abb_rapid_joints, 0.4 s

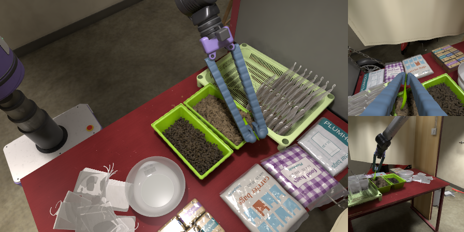R joints 45 69 68 105 -32 -46, 634 -902 147, -3 -69 -72, -90 33 -28, 4. Torso joints 272. Camera 272 -1073 774, 28 48 -83, 80 -59 -7
MoveAbsJ [45.2,69.1,68.5,105.3,-31.7,-46.1], vmax, fine, tool0;
g_MoveTo 3.5;
Set_torso [272.0];

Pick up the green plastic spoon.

MoveAbsJ [48.3,66.0,78.5,75.5,-22.3,-22.0], vmax, fine, tool0;
g_MoveTo 0.5;
